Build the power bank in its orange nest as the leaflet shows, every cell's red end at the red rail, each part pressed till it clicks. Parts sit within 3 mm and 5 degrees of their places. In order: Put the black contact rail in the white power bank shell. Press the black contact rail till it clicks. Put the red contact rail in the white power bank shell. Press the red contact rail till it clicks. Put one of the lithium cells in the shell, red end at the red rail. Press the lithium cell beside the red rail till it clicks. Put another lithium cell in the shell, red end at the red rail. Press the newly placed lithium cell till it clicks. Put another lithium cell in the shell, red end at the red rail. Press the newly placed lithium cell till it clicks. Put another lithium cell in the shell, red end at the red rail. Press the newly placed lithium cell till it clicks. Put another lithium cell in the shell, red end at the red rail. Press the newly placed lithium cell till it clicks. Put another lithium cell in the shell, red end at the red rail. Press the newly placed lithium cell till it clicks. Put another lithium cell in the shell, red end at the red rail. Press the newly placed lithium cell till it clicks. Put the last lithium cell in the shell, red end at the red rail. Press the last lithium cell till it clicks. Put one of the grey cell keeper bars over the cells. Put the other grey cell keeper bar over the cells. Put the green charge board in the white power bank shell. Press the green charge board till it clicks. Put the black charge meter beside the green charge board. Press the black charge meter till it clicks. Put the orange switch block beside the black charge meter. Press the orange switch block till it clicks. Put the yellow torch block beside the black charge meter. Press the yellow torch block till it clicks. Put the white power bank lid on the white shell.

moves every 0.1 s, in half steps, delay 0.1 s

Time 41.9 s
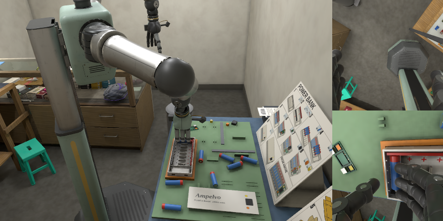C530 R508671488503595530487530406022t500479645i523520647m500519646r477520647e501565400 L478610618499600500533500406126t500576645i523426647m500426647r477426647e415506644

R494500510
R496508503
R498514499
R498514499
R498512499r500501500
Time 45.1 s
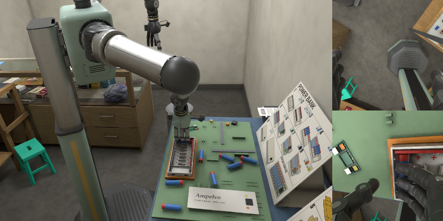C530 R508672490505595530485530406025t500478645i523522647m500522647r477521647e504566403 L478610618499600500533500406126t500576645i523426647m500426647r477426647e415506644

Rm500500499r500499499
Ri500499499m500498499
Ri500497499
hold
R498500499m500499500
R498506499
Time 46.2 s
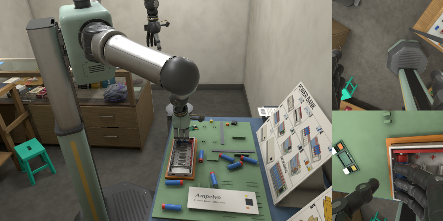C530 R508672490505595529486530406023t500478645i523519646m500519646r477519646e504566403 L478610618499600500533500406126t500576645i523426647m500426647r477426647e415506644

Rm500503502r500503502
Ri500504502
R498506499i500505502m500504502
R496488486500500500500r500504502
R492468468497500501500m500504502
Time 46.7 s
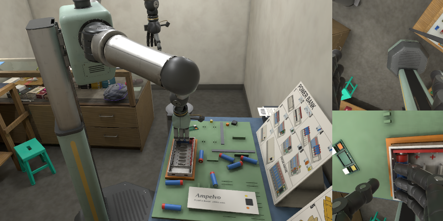C530 R508672490505596529486529405022t500478645i523518646m500519646r477519646e505566403 L478610618499600500533500406126t500576645i523426647m500426647r477426647e415506644

R487464440495498502500m500502501
R480474416490498501500i500499499m500499499r500499499
R477484405488498500500i500498499
R480486404488496500500
R482492405487496502500
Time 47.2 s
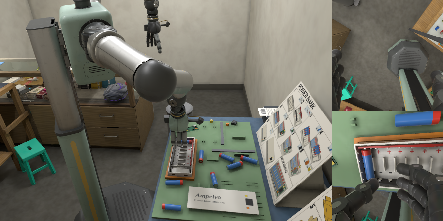C530 R505666473504597522487523404025t500478645i523521647m500521647r477521647e489563390 L478610618499600500533500406126t500576645i523426647m500426647r477426647e415506644

R482496405486496501500
R482500405486498501500
R480504404487498502500e422502475
R478510403486498504500e425506479
R479514406486496501500e434504487
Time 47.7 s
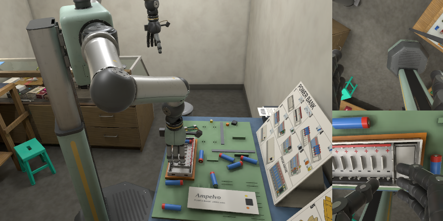C530 R500665446502599511489511401024t500478645i523521647m500521647r477521647e466562380 L479610618499600500533500406126t500576645i523426647m500426647r477426647e415506644

R485514416488496500500e444498490
R483512427490498501500e455498495
R489506450493500501500e470498497
R491504470495500502500e483504498
R494502485e494504499
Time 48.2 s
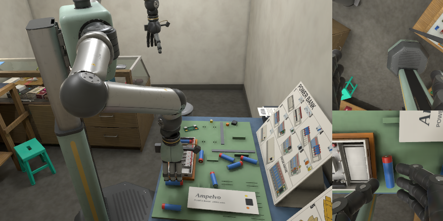C530 R496669425500600502491502400024t500478645i523521647m500521647r477521647e451562377 L478610618499600500533500406126t500576645i523426647m500426647r477426647e415506644

R498500495498500499500e503498502
Re503496499
hold
R497500501
R498514503498496499500
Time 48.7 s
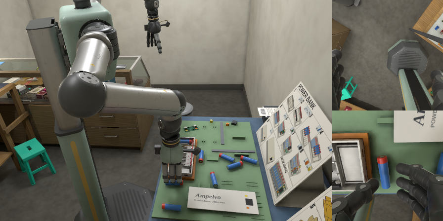C530 R496669423500600500492500400024t500478645i523521647m500521647r477521647e450562377 L479610618499600500533500406126t500576645i523426647m500426647r477426647e415506644

R498530503498494499500
R499530502
R498524499
R497514496
R497506494e506492501
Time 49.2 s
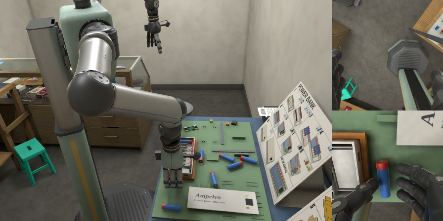C530 R496676423500600500494500400024t500478645i523521647m500521647r477521647e454562378 L479610618499600500533500406126t500576645i523426647m500426647r477426647e415506644

R496502491
R498500492
R498500492
R498500492
hold
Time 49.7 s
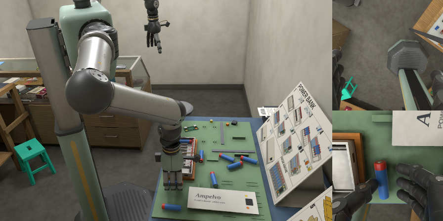C530 R496676422500600500494500400025t500477645i523521647m500521647r477521647e454561377 L478610618499600500533500406126t500576645i523426647m500426647r477426647e415506644

hold
hold
R497502505
R496502511499500502500
R497506510t500501500
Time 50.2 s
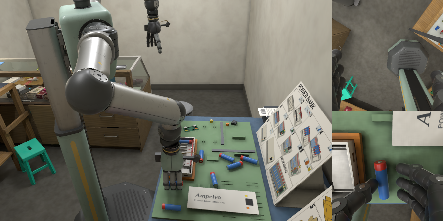C530 R496676422500600500494500400025t500477645i523521647m500521647r477521647e454561377 L478610618499600500533500406126t500576645i523426647m500426647r477426647e415506644

R498508503
R498506499
R498502499
R499500502
hold
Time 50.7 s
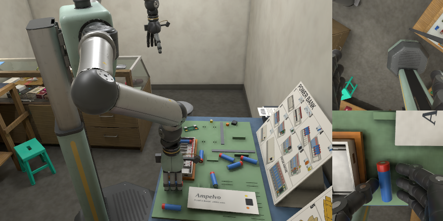C530 R496678423499600500494500400025t500478645i523521647m500521647r477521647e457561378 L478610618499600500533500406126t500576645i523426647m500426647r477426647e415506644

hold
hold
R497500501t500504500i500497500m500497500r500497500
R497504501t500505500i500495500m500495500r500495500
Rt500505500i500495500
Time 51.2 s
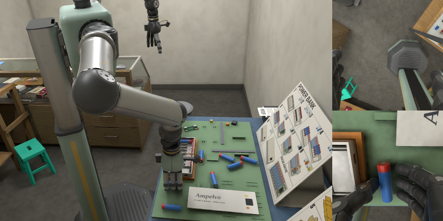C530 R496678423499600500494500400022t500479645i523520647m500519647r477519647e457561378 L478610618499600500533500406126t500576645i523426647m500426647r477426647e415506644

Rt500505500i500495500m500495500r500495500
R497502496500500500500t500505500i500495500m500495500r500495500
R497500496t500503499i500499500m500499500r500499500
R497488496t500507497i500498499m500498499r500498499
R498474499t500512495i500497498m500497498r500497498
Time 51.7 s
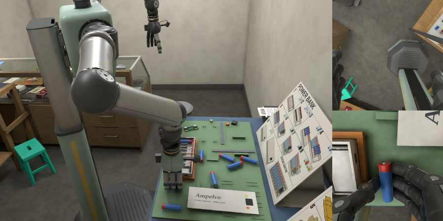C530 R496678423500600500494500400015t500481646i523515647m500515647r477515647e457561378 L478610618499600500533500406126t500576645i523426647m500426647r477426647e415506644

R502456513501500498500i500496498m500496498r500496498
R506446531503502499500t500511496i500494498m500494498r500494498
R512456561507502499500
R517474585512504500500
R521484594513504498500
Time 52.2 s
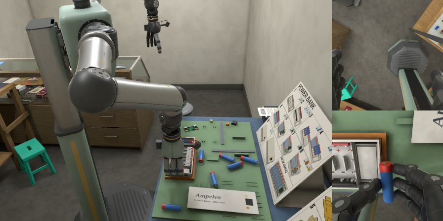C530 R498668432500600504493504400013t500484645i523515646m500515646r477515646e456561378 L478610618499600500533500406126t500576645i523426647m500426647r477426647e415506644

R522488597514504499500
R520494596514506499500
R521498598513506498500
R520506596513504498500
R521512594514504499500
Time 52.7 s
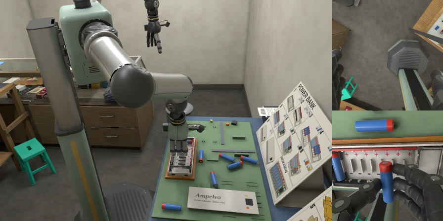C530 R503666456502599515489515402013t500483645i523515646m500515646r477515646e477562384 L478610618499600500533500406126t500576645i523426647m500426647r477426647e415506644

R518516588513504498500
R516514575510504499500e566508541
R510508551507504499500
R506504531505502498500
R499502513
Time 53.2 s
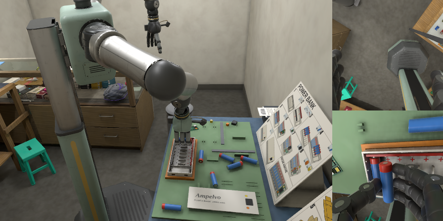C530 R508670479503597525485525404013t500483645i523515646m500515646r477515646e495565395 L479610618499600500533500406126t500576645i523426647m500426647r477426647e415506644

R498498503503500499500
hold
hold
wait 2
R499500497
hold
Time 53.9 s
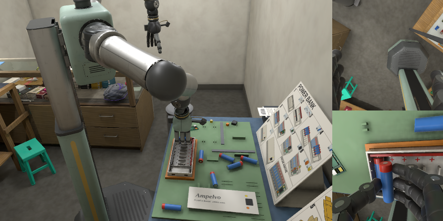C530 R508670480504597526485526405013t500483645i523515646m500515646r477515646e496565395 L478610618499600500533500406126t500576645i523426647m500426647r477426647e415506644

hold
R498498499
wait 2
R497504501
R497512501500498500500
R497516501
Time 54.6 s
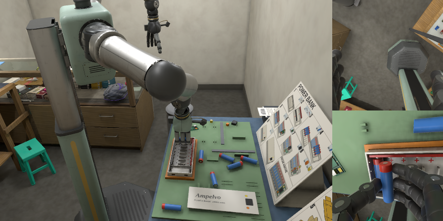C530 R509670479504597526485526405013t500483645i523515646m500515646r477515646e495565395 L478610618499600500533500406126t500576645i523426647m500426647r477426647e415506644

R498514499
R498510499
R498506499
hold
hold
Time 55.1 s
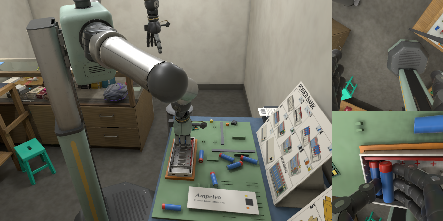C530 R508674479503597526486526404013t500483645i523515646m500515646r477515646e496567396 L478610618499600500533500406126t500576645i523426647m500426647r477426647e415506644

hold
R497500501t500505498i500497499m500497499r500497499
Rt500499500i500499500m500499500r500499500
Ri500501500m500501500r500501500
hold
Rt500499500i500502500m500502500r500502500
R499496502
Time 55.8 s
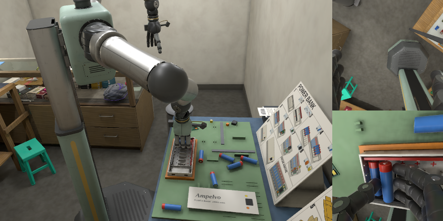C530 R508674479503597526486526404016t500482645i523516647m500516647r477516647e496567396 L478610618499600500533500406126t500576645i523426647m500426647r477426647e415506644

R497486505t500496500i500503500m500503500r500503500
R496476511i500503500m500503500r500503500
R494480519498502499500
R493490526
R496496520i500501500m500501500r500501500
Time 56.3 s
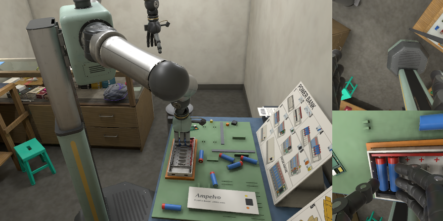C530 R508671482504597526486526405023t500479645i523519647m500519647r477519647e498566397 L478610618499600500533500406126t500576645i523426647m500426647r477426647e415506644

R496500511
R497508505
R497514501
R498514499
R498510499
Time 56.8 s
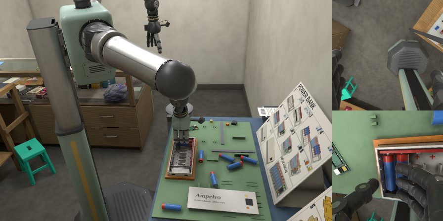C530 R507672485504597525485526404024t500478645i523520646m500520646r477520646e501567400 L478610618499600500533500406126t500576645i523426647m500426647r477426647e415506644

Ri500502501
Rm500502501r500502501
Ri500503501m500503501r500503501
hold
R499504497i500504501m500504501
R495486481500500500500i500504502m500504502r500504502
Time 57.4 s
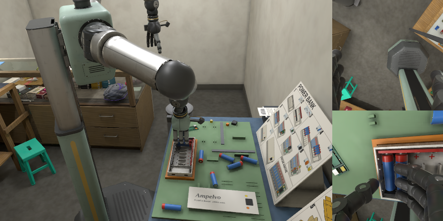C530 R507673485504597525485525404023t500478645i523518646m500519646r477519646e502568400 L478610618499600500533500406126t500576645i523426647m500426647r477426647e415506644

R492468457i500505502
R485466428496500500500i500502501m500501501r500502501
R480476404493500501500i500499499m500499499r500499499
R477484396492500502500i500498499
R478488394490500501500
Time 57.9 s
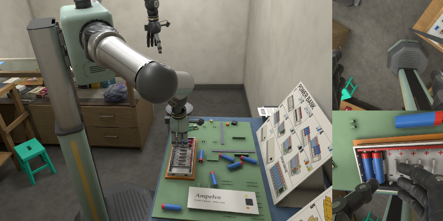C530 R505667470504598522485522404026t500478645i523522647m500522647r477522647e487564389 L478610618499600500533500406126t500576645i523426647m500426647r477426647e415506644

R481490394490500501500
R480492395490500501500e398492469
R481496394490500501500e402496475
R479500393490500501500e410494485
R478504392489500503500e422490489
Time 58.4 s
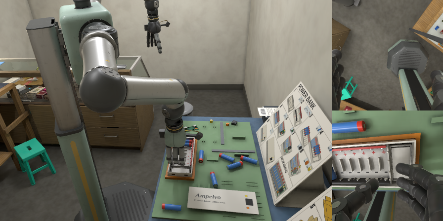C530 R500665441503599513485514402025t500478645i523521647m500521646r477521646e458561378 L478610618499600500533500406126t500576645i523426647m500426647r477426647e415506644

R480508395490500501500e431492496
R480510395490500501500e436492496
R479510397490500501500e445492500
R481510403490500501500e458490502
R484510413492500502500e470494501
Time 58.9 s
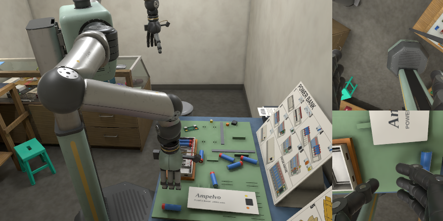C530 R495667415501600506485506401025t500478645i523521647m500521646r477521646e439559377 L478610618499600500533500406126t500576645i523426647m500426647r477426647e415506644

R487508436493500501500e481496501
R492504461
R495500484
R497498496
hold
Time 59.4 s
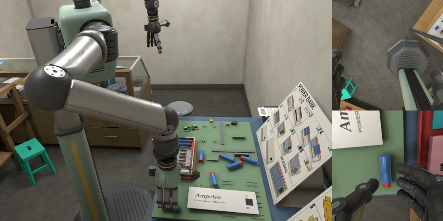C530 R493669397500600501485500401025t500478645i523521647m500521646r477521646e433557377 L479610618499600500533500406126t500576645i523426647m500426647r477426647e415506644

hold
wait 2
R499498502
R498498503
hold
hold
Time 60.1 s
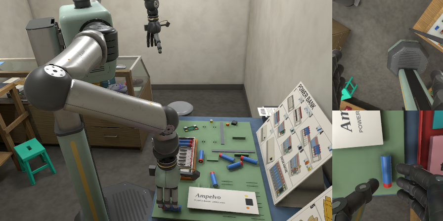C530 R493669397500600500485500401025t500478645i523521647m500521646r477521646e433557377 L478610618499600500533500406126t500576645i523426647m500426647r477426647e415506644

hold
R500518500498504499500
R500536500499508497500
R500538500
R499528502
R497518501
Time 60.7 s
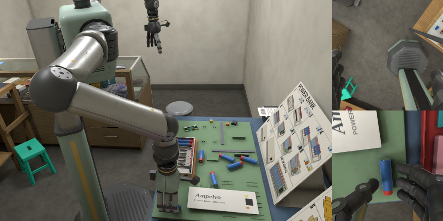C530 R493675397501600500481500402025t500478645i523521647m500521646r477521646e436558377 L478610618499600500533500406126t500576645i523426647m500426647r477426647e415506644

R497508501
R497502501
hold
hold
hold
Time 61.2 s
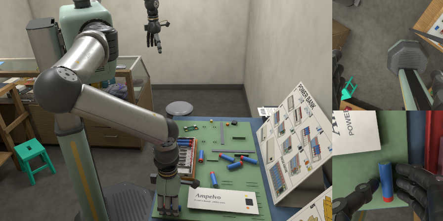C530 R493678397501600500481500402025t500478645i523521647m500521646r477521646e438558377 L478610618499600500533500406126t500576645i523426647m500426647r477426647e415506644

R499500502498500499500t500503500i500497500m500497500r500497500
R499502502t500505500i500495500m500496500r500496500
Rm500496500r500496500
Rt500505500i500495500m500496500r500495500
Rt500505500i500495500m500496500r500495500
R498496499t500499500m500496500r500495500
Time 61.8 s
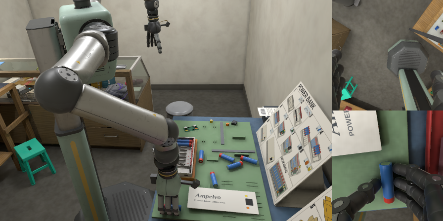C530 R493678398501600499481500402017t500482645i523516647m500517646r477517646e438559377 L479610618499600500533500406126t500576645i523426647m500426647r477426647e415506644

R498482499t500503499i500499500m500499500r500499500e487504502
R498466503500502500500t500508497i500498499m500499499r500498499
R502456517501516498500t500513495i500497498m500498498r500497498
R504454530503534499500i500495498m500496499r500496498
R508466548504554500500i500493498m500494499r500494498e503510499
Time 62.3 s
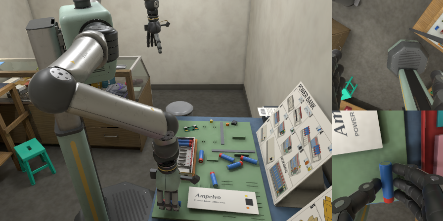C530 R493674398501600499479500402015t500483645i523515647m500516647r477515647e435558377 L479610618499600500533500406126t500576645i523426647m500426647r477426647e415506644

R512480561506570501500r500493498e517516498
R512490569506576501500m500494498e531512497
R513492567508578502500e537512500
R511490568507578504500e538512498
R511490568509578505500e541510500
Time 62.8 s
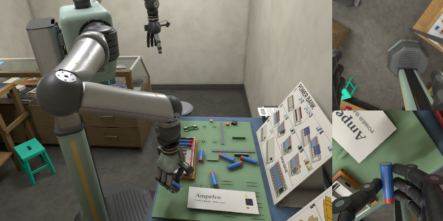C530 R496667413502600503429504429013t500484645i523515647m500515647r477515647e440561377 L479610618499600500533500406126t500576645i523426647m500426647r477426647e415506644

R511492568509578505500e545510502
R510494565508578507500e550510505
R511494568510580508500e552506506
R511498568510580508500e553500504
R512500566510578506500e549500507
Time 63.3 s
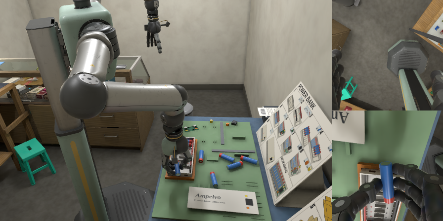C530 R499666431502600509400502495013t500484645i523515647m500515647r477515647e452563377 L478610618499600500533500406126t500576645i523426647m500426647r477426647e415506644

R510502565512576507500e544500506
R512502566514576508500
R510504565513576509500
R511506568512578511500
R510506565511576513500
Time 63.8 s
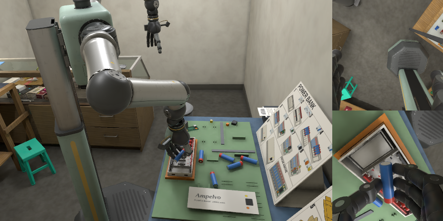C530 R503667451505598518427491568013t500484645i523515647m500515647r477515647e466563380 L478610618499600500533500406126t500576645i523426647m500426647r477426647e415506644

R510508565511576517500
R512508566511576517500
R513506560509570516500
R508506555508564518500
R506504540506546515500
